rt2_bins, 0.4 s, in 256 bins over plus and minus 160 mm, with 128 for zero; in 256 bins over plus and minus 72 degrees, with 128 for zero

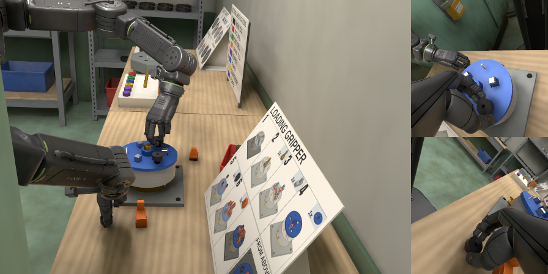R 412 -165 886, -1 0 -100, -18 98 0, 27, tips 13 19 104, 20 59 105, 5 59 105, -9 34 56, -18 33 50. L 520 49 983, 10 15 -98, 55 82 18, 29, tips 16 -19 105, 20 -61 105, 5 -61 105, -8 -34 53, -18 -33 48. Base. Camera 538 -916 1447, 10 90 -43, 99 -7 7

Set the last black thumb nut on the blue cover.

0 128 128 128 128 128 128 187 128 130 128 128 127 128 129 127 128 128 128 128 128 128 128 128 128 145 128 128 128 146 128 127 128 128 129 127 128 128 128 128 128 128 129 128 129 128 128 128
